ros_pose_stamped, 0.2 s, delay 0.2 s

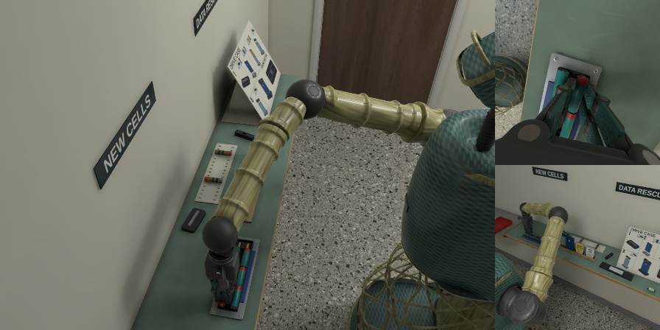R 710 360 887, 0 5 -100, 100 -3 0, 19. Base. Camera 512 1038 1981, 13 -73 -67, -99 -16 -2
pose: {position: {x: 0.7098, y: 0.3598, z: 0.8872}, orientation: {x: -0.718, y: -0.695, z: -0.018, w: 0.020}}
gripper: {position: 0.0185}
base: {forward: 0.0000, left: 0.0000, turn_left: 0.000}

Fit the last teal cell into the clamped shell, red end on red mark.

pose: {position: {x: 0.7098, y: 0.3616, z: 0.8746}, orientation: {x: -0.719, y: -0.695, z: 0.000, w: 0.003}}
gripper: {position: 0.0085}
